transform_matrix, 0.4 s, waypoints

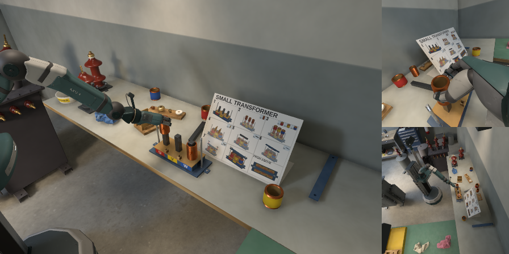R 782 3 190, 57 51 -65, 67 -74 0, 43, tips 16 15 124, 21 73 125, 4 73 125. Base. Camera 542 -939 814, 30 76 -57, 92 -39 -4
matrix: 0.480 0.670 0.566 0.782 0.435 -0.743 0.509 0.003 0.762 0.002 -0.648 0.190; gripper: 0.043; thumb: 0.016 0.015 0.124; index: 0.021 0.073 0.125; middle: 0.004 0.073 0.125
base: 0.000 0.000 0.000

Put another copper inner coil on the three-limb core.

matrix: 0.480 0.669 0.567 0.781 0.434 -0.743 0.509 0.003 0.762 0.002 -0.647 0.136; gripper: 0.028; thumb: 0.017 0.029 0.122; index: 0.021 0.065 0.124; middle: 0.004 0.067 0.124
